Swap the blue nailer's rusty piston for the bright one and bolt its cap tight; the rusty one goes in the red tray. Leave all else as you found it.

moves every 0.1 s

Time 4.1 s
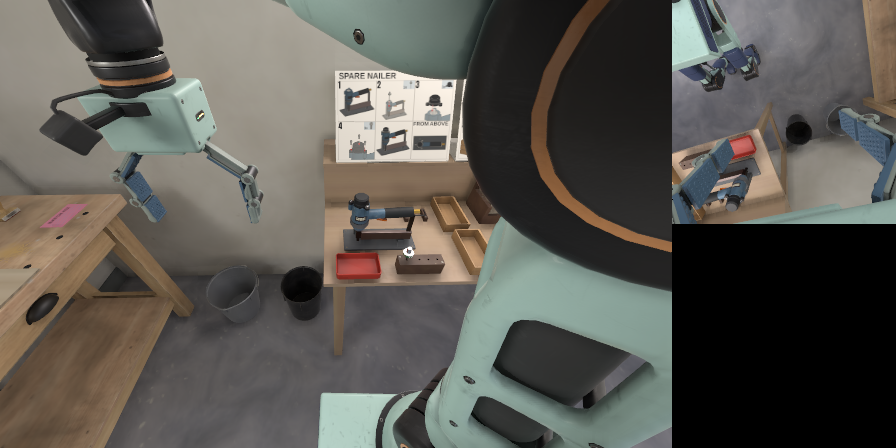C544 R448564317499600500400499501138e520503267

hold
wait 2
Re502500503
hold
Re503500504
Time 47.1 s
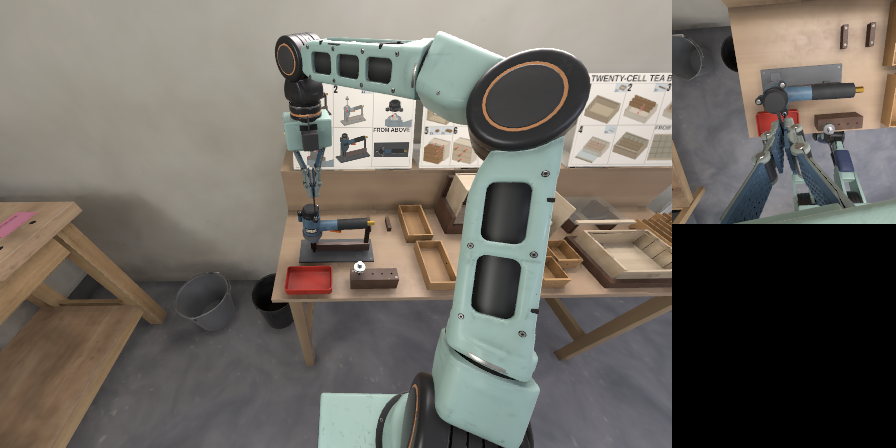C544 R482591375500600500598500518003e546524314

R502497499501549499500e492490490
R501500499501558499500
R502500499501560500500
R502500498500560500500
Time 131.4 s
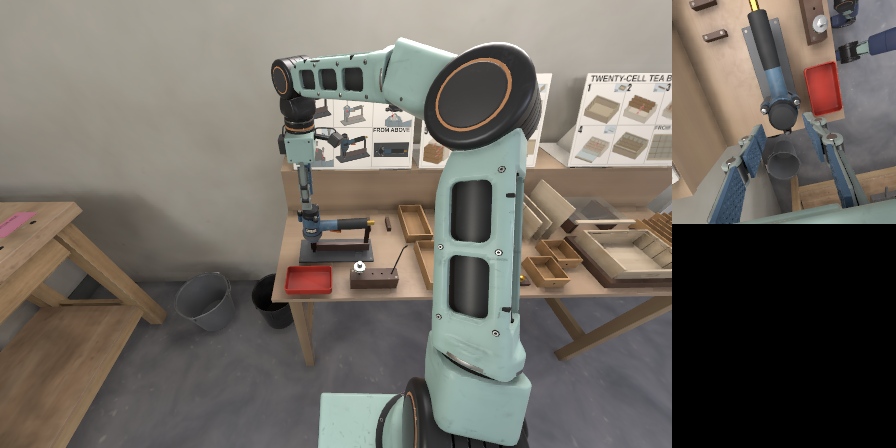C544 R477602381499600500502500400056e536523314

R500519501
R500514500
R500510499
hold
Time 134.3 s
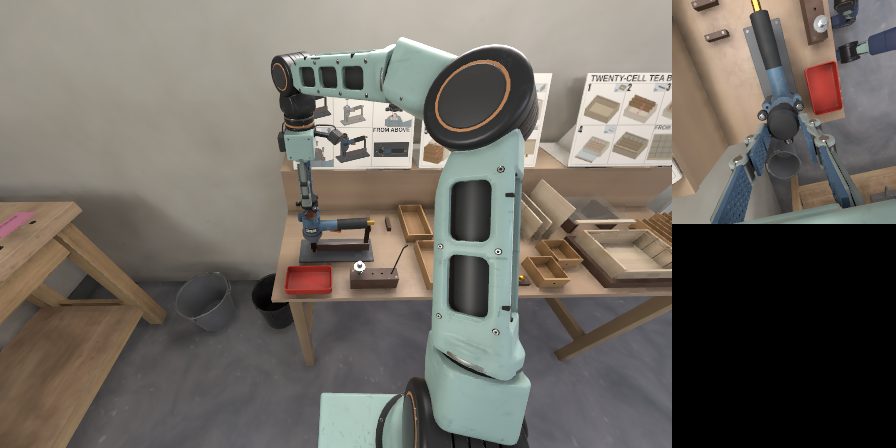C544 R477599381499600500502500400043e535524315

R499500533
R499500546
R499504552
R499510550
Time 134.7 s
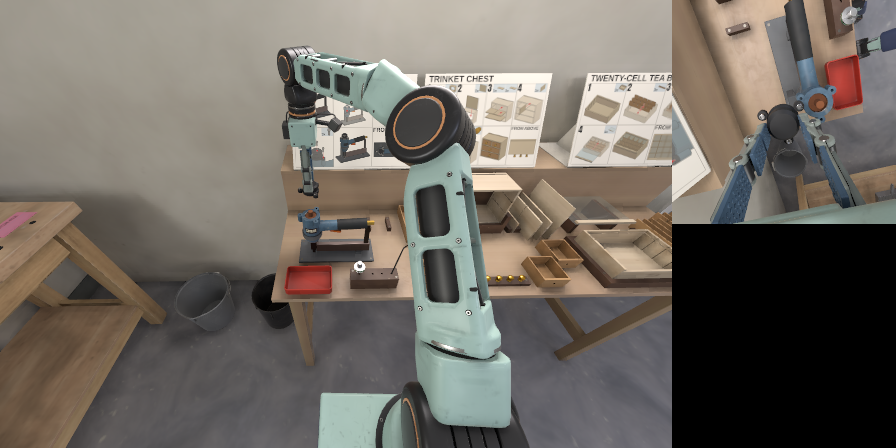C544 R477600399499600499502499400043e527537327

R499524536
R499539521
R500550509
R500557503
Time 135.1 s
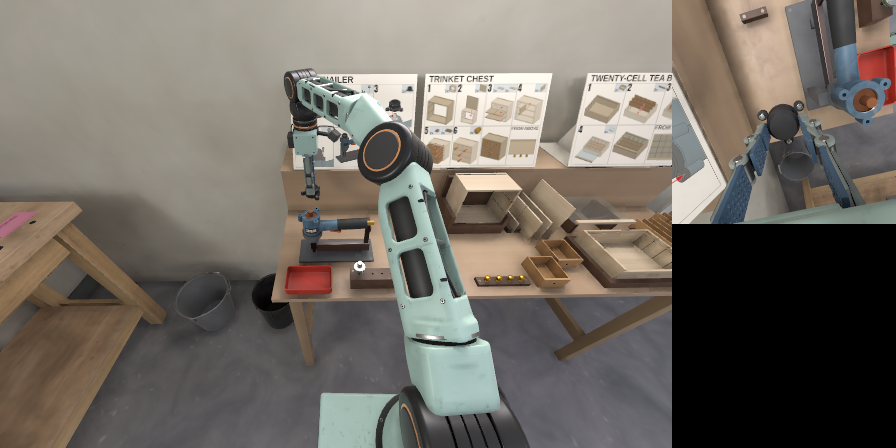C544 R477615410500600500502500400043e522549334

R501559500500500500500e513514510
R500557500
R500555500
R499549499
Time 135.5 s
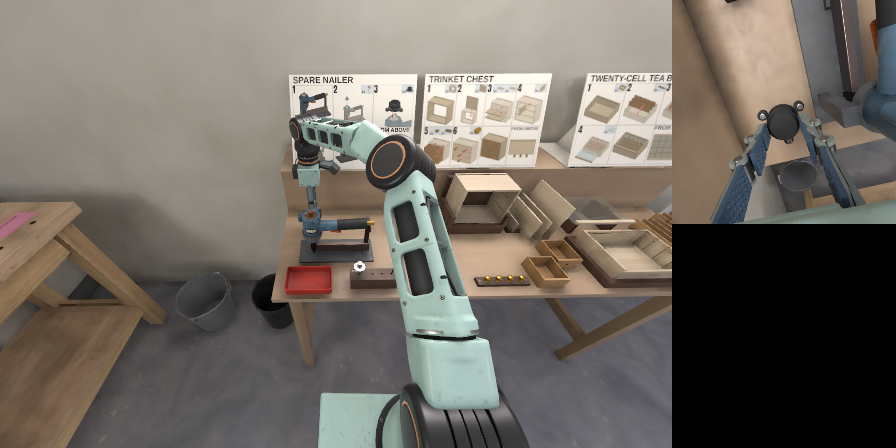C544 R477640410500600499502499400043e526556338

R500535499
R500521500
R501508500
hold
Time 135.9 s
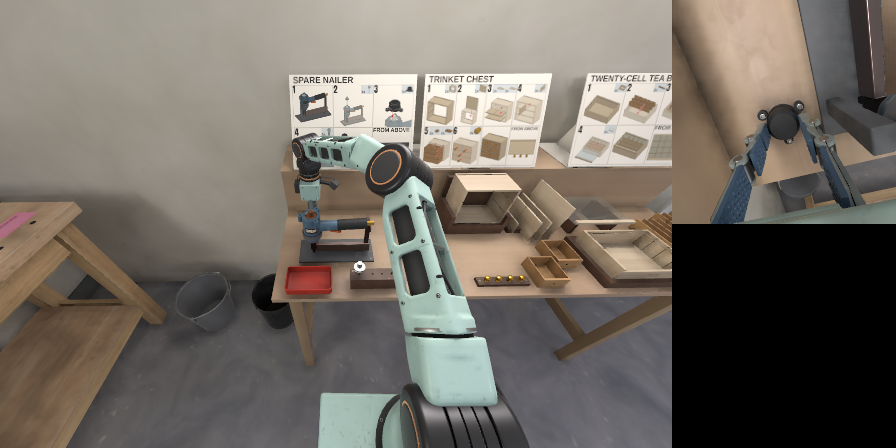C544 R477651410500600500502500400043e526560340

R500499500
hold
R500500500
R500502500
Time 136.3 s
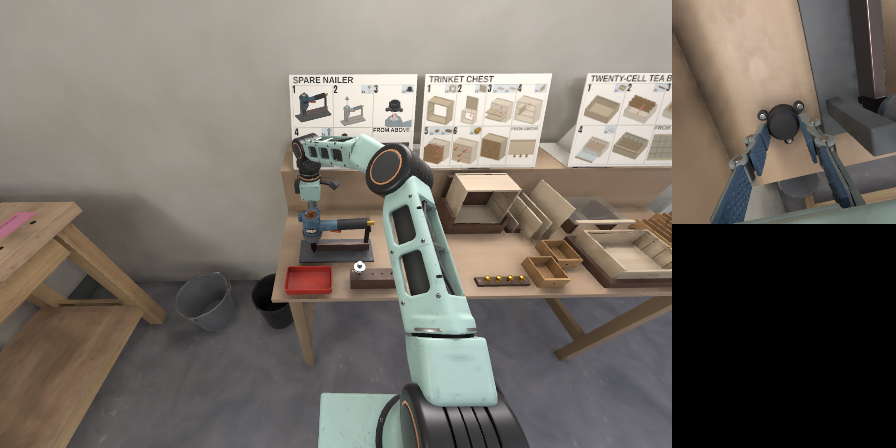C544 R477651410500600500502500400043e526560340

R500504500
R500506500
R500506500
R500506500
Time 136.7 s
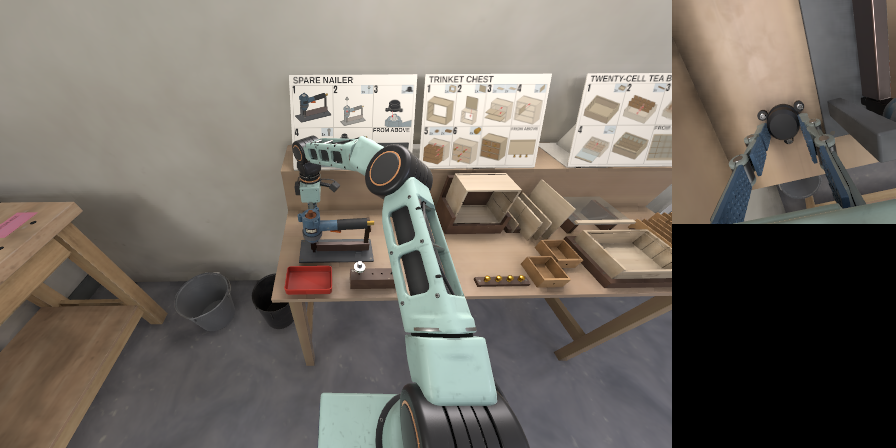C544 R477653410500600500502500400043e526561340

R500500500
hold
hold
hold
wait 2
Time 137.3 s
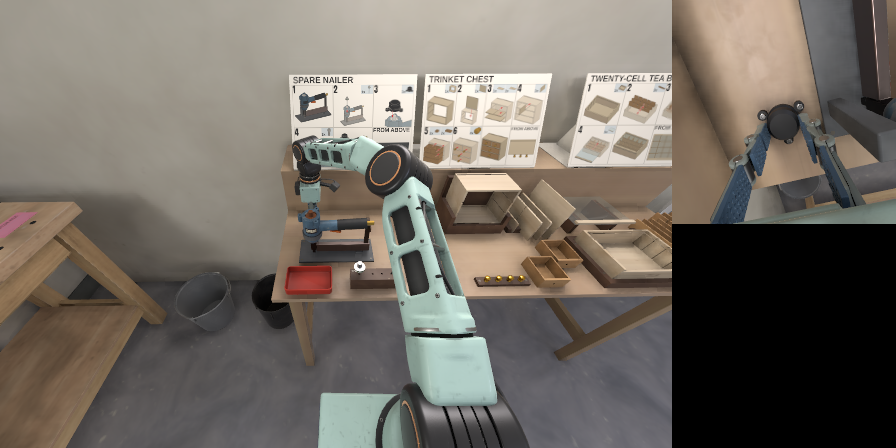C544 R477653410500600500502500400043e526561340

R500500500500500500515
hold
hold
hold
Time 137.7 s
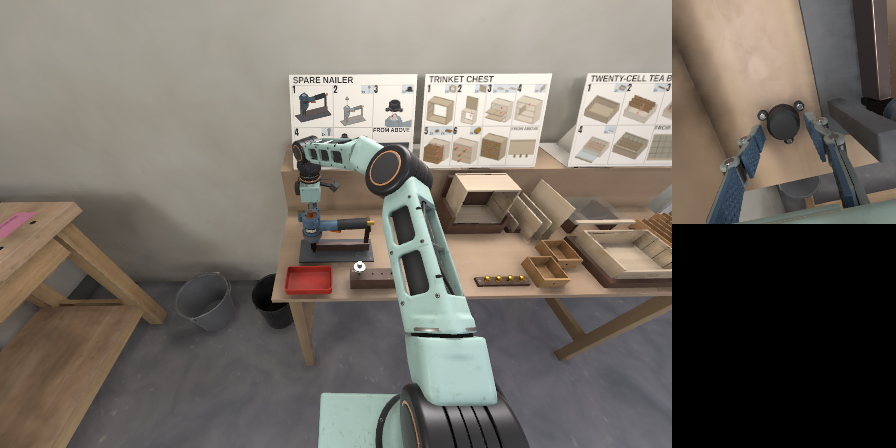C544 R477653410500600500502500400058e526561340

hold
hold
R500490500
R500478500500500501476
R501462500500500502500
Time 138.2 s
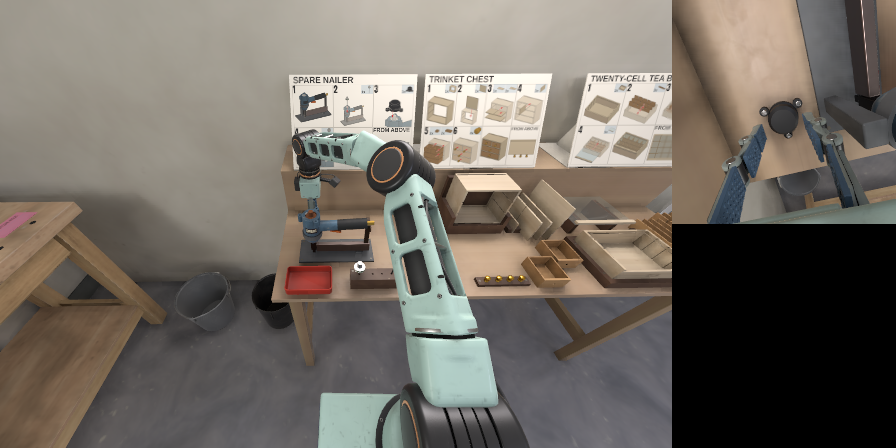C544 R477649410499600500502500400055e526559339

R502449500500500505500
R504438500500500510500
R506434499499500515500
R507437496499500517500e534480488
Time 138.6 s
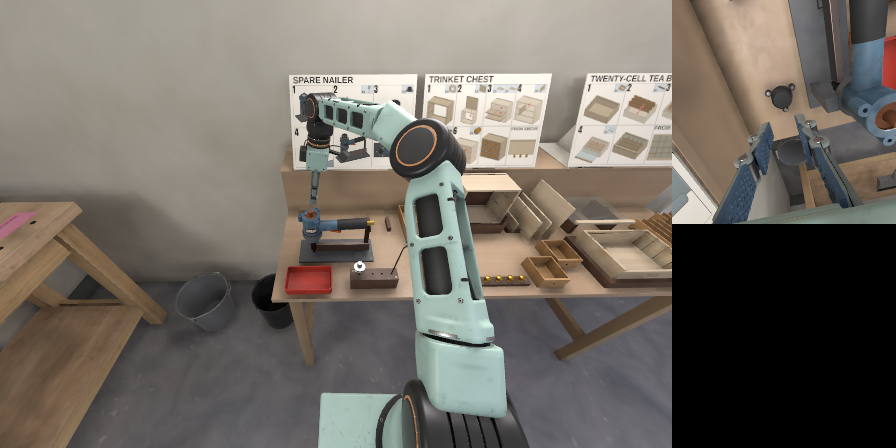C544 R478623410485599500502501400034e534548334

R507444490499499519500
R507462475499499524500
R507482460498500527500
R508495449498500529500
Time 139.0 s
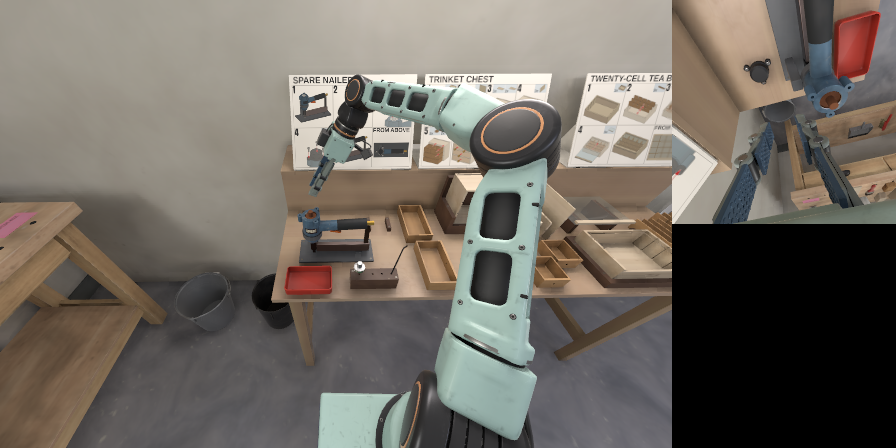C544 R482606398450586500502501400034e557539324

R508500446498499529500
R507500456498499524500e564517470
R504500471499500517500e543519482
R500501486e521512492
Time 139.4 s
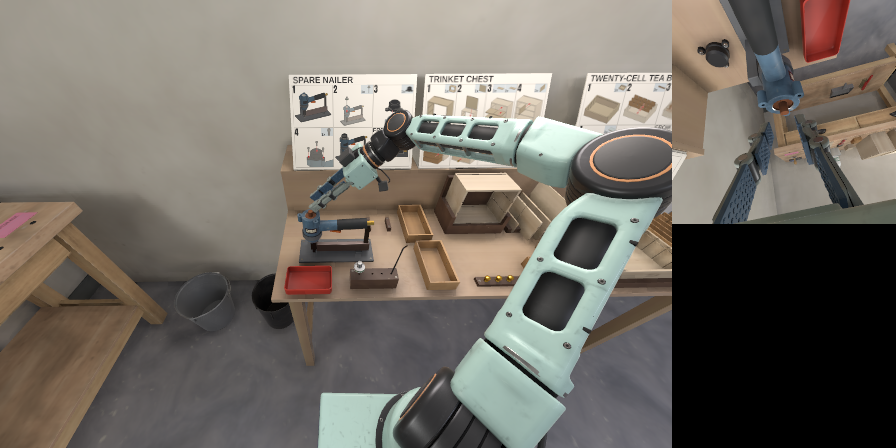C544 R485606381426568500501501400034e584542310

R500501495499499503500e506506500
Re501503502
hold
R500500500499500500492
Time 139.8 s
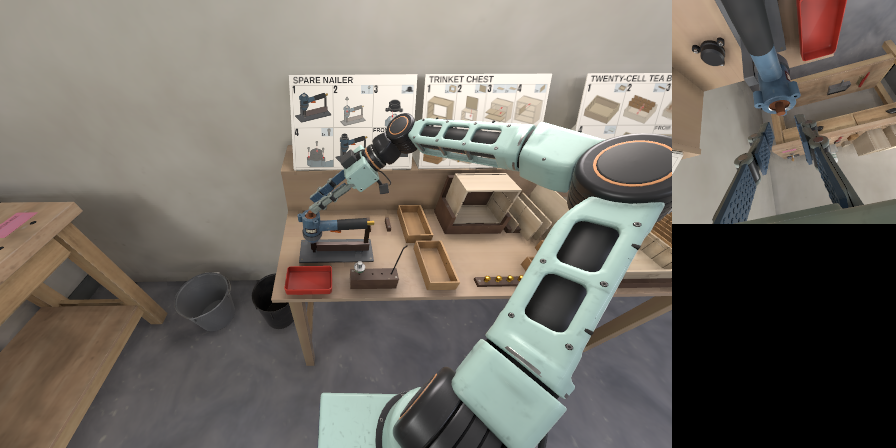C544 R485606381425567498502500400034e585544310

R499501500
R498503500
R496507500
R494510500
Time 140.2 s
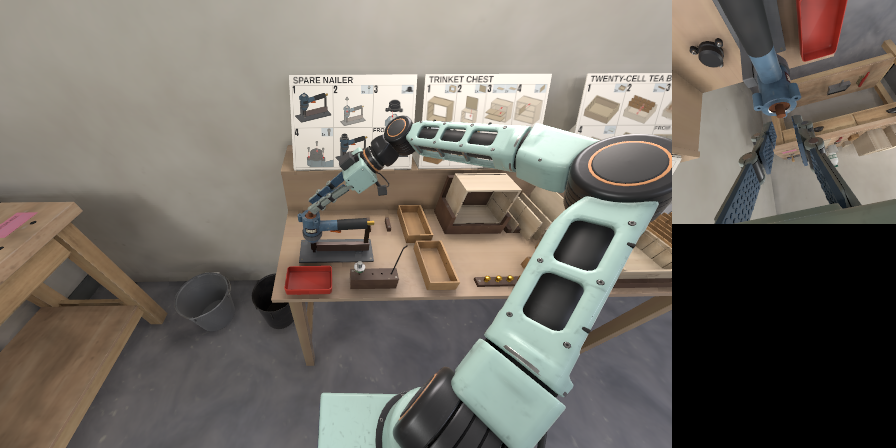C544 R483608381425567498502499400026e585544311

R493512500
R494512501
R496509500
R497505500
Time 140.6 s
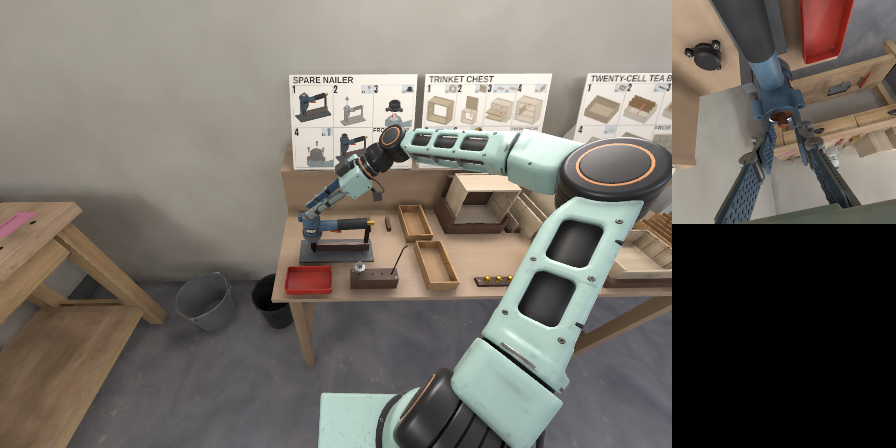C544 R481612381425567498502499400026e584546313

hold
hold
R500500500500500500473
hold
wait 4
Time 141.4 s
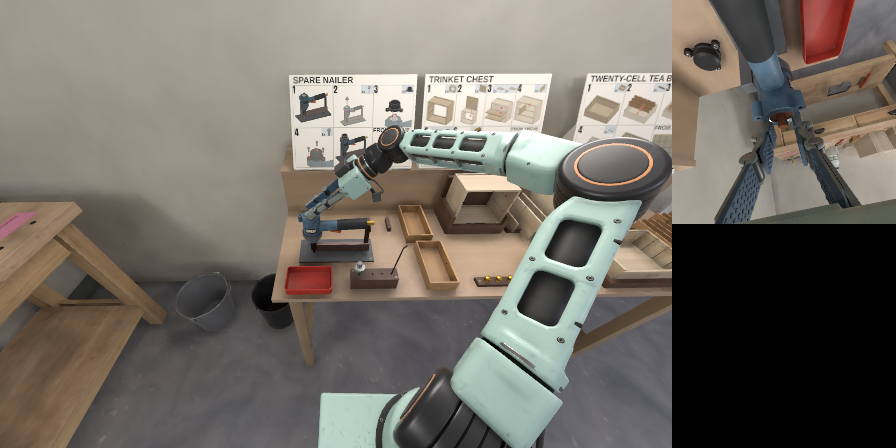C544 R481612381425567498502499400023e584546313

hold
hold
hold
hold
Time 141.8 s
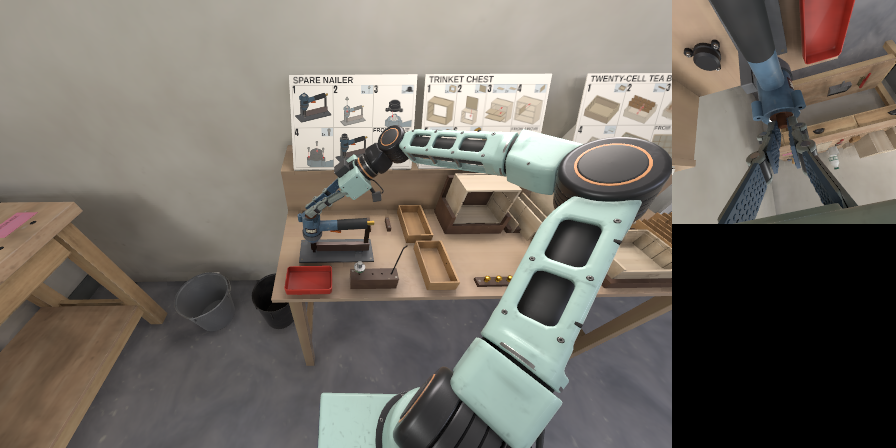C544 R481612381425567498502499400012e584546313

hold
hold
R500494500
R500485500
R500470500
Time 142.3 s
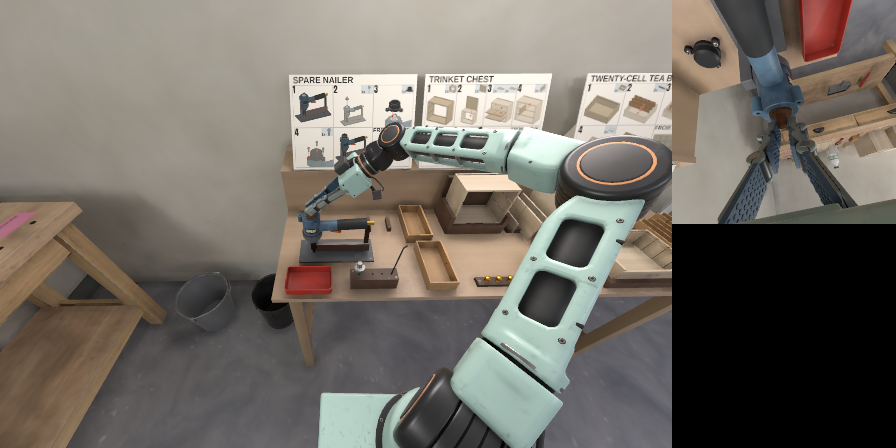C544 R481609381425567498502499400012e584545312

R500459500500500499500
R500452499500500498500
R497455494500500495500
R489479479500500485500
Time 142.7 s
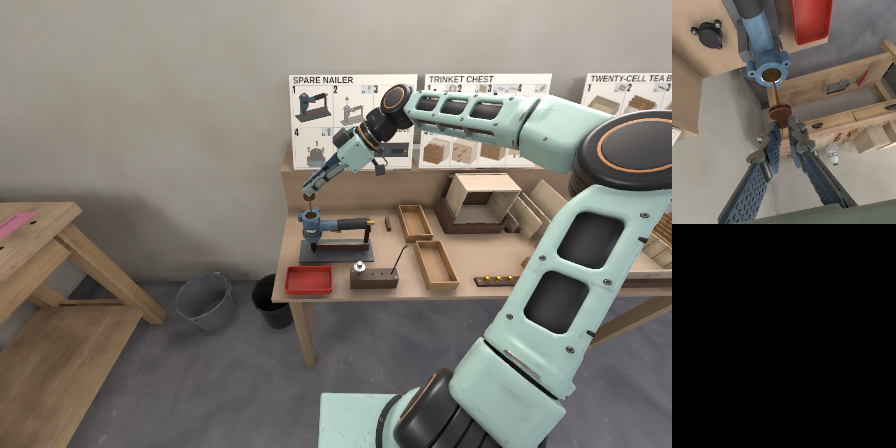C544 R480591380428570498502500400012e579535307

R481505464500500473500
R477521456500500466500
R480524457501500464500
R484527464501500466500e438480495
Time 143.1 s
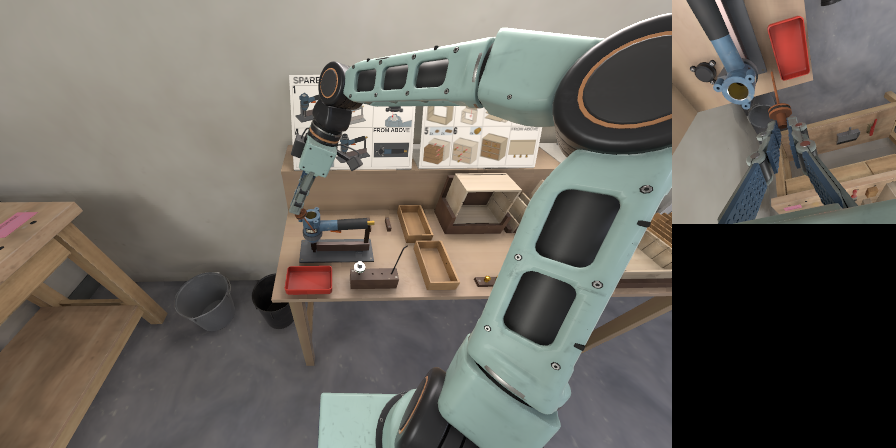C544 R472597363466594498502499400012e553516299

R486530471501500469500e448498512
R489538482501500471500e451510525
R492546489501500471500e447520534
R493553494501500472500e443531538
